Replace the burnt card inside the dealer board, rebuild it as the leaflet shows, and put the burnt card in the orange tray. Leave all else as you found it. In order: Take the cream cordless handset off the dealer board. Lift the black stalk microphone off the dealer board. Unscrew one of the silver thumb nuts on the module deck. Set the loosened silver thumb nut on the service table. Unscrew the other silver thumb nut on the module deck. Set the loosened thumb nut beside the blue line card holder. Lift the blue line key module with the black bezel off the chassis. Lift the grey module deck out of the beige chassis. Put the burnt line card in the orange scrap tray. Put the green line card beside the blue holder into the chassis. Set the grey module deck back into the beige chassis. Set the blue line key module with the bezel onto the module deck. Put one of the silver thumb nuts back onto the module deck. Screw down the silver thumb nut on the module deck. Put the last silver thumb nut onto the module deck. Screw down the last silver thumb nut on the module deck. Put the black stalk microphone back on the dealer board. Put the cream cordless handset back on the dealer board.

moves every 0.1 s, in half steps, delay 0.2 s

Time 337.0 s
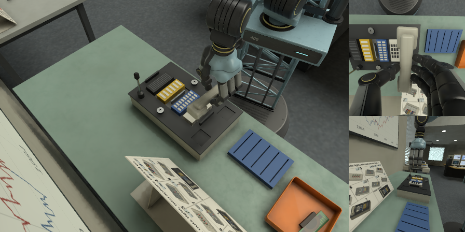C557 R527659372499600501569501428026t500471675i530521678m500521678r470521678e579530455

R505590495
R500586500
R500568502
R499548504
R499524504
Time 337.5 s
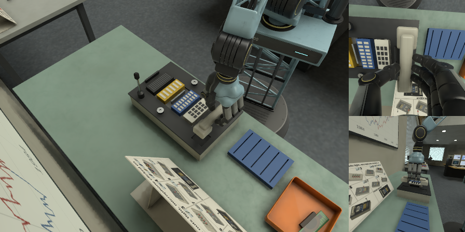C557 R529681370499600500571501429026t500471675i530521678m500521678r470521678e571535445

R498508502
hold
hold
hold
hold
hold
